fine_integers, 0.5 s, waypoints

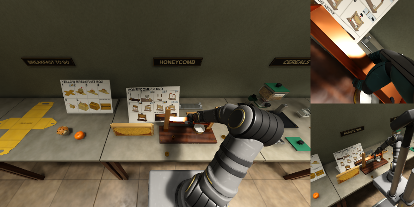R 486 -86 117, -7 3 -100, 100 -3 -7, 20, tips 13 24 102, 19 62 103, 6 51 103. Base. Head 0 45. Camera 21 158 784, 71 0 -71, 0 -100 0
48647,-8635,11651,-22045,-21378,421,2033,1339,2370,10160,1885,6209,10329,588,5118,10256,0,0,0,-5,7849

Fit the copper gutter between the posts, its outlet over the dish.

48637,-8649,9607,-22084,-21381,439,537,1643,5278,9054,1780,4809,10129,462,4053,9882,0,-8,0,-19,7842
